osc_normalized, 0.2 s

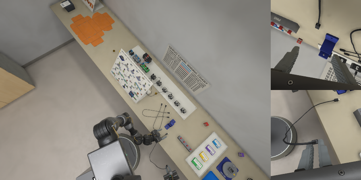R 395 -202 958, 20 51 -83, 97 4 26, 12. L 515 53 866, 88 -10 -47, -3 96 -27, 72. Base. Camera 170 166 2284, 19 27 -94, 91 -42 6

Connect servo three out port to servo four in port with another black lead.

[-0.073, -0.027, 0.028, -0.039, 0.189, -0.038, 1.00, 0.012, -0.064, -0.025, 0.199, -0.009, -0.016, -0.30, 0.000, 0.000, 0.000]
